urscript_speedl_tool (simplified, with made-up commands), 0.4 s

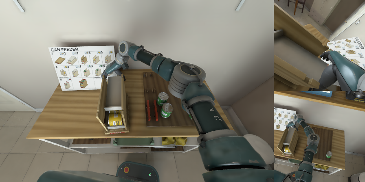R -142 475 459, 3 100 -1, -99 3 -10, 96, tips 16 -15 121, 21 109 122, 4 109 124, -13 109 120, -28 106 101. Base. Head 9 52. Camera 1449, 0 79 62, 100 0 0

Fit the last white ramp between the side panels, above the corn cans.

speedl(in_tool([-0.003, 0.001, -0.026, -0.02, 0.00, 0.02]), a=5)
rq_move(0)
set_thumb([0.000, 0.000, 0.000])
set_index([0.000, 0.000, 0.000])
set_middle([0.000, 0.000, 0.000])
set_ring([0.000, 0.000, 0.000])
set_little([-0.003, 0.002, -0.003])
set_base([0.000, 0.000, 0.000])
set_head([0.00, 0.00])
